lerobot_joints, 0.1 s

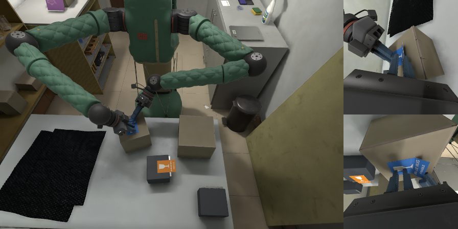R joints 105 34 -111 96 -51 61 -64, 780 -28 901, -19 46 -86, -92 -38 0, 13. L joints 94 41 -102 128 -153 52 3, 717 -28 917, 70 -51 -51, -55 8 -83, 13. Torso joints 544. Base. Camera 1210 181 1657, -57 -1 -82, -4 100 1
{"right_j1.pos": 104.8, "right_j2.pos": 34.4, "right_j3.pos": -111.2, "right_j4.pos": 96.3, "right_j5.pos": -51.5, "right_j6.pos": 60.5, "right_j7.pos": -64.5, "right_grip.pos": 12, "left_j1.pos": 93.7, "left_j2.pos": 40.6, "left_j3.pos": -102.4, "left_j4.pos": 128.1, "left_j5.pos": -153.1, "left_j6.pos": 52.2, "left_j7.pos": 2.5, "left_grip.pos": 12, "t1.pos": 544.0, "forward.pos": 0.0, "left.pos": 0.0, "turn_left.pos": 0.0}

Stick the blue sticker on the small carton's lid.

{"right_j1.pos": 104.9, "right_j2.pos": 34.3, "right_j3.pos": -111.2, "right_j4.pos": 96.2, "right_j5.pos": -51.6, "right_j6.pos": 60.6, "right_j7.pos": -64.4, "right_grip.pos": 12, "left_j1.pos": 94.4, "left_j2.pos": 43.4, "left_j3.pos": -102.2, "left_j4.pos": 132.1, "left_j5.pos": -152.8, "left_j6.pos": 53.5, "left_j7.pos": 2.5, "left_grip.pos": 12, "t1.pos": 543.7, "forward.pos": 0.0, "left.pos": 0.0, "turn_left.pos": 0.0}
